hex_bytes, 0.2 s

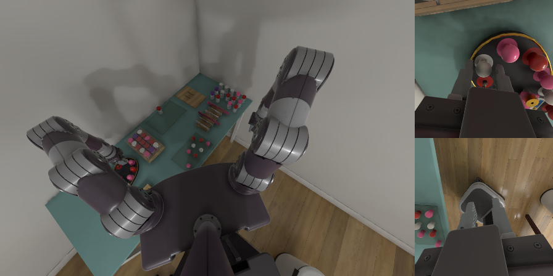R 263 677 390, 0 100 0, 92 0 -39, 28. L -528 832 266, 0 100 0, 56 0 -83, 36. Base. Head -17 63. Camera 881, 0 89 45, 100 0 0

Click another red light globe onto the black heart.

800800800800800800B2D84B8266A38017FF7AC9DB800800800800800
